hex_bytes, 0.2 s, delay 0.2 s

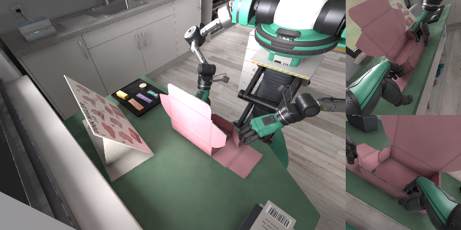R 106 623 588, 27 96 -8, -66 13 -74, 0, tips 15 40 124, 20 52 124, 5 52 125, -12 51 121, -28 50 109. L 267 596 449, -9 99 13, 99 8 8, 60, tips 15 -9 124, 21 -84 125, 5 -84 125, -13 -84 122, -28 -87 110. Base. Camera 643, -6 71 70, 100 9 0

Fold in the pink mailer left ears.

800800800800800800FFF8008008008008008008008008008008008008008008009236B28317D07E69745ED800800800800800800800800800800800800800800800800800800
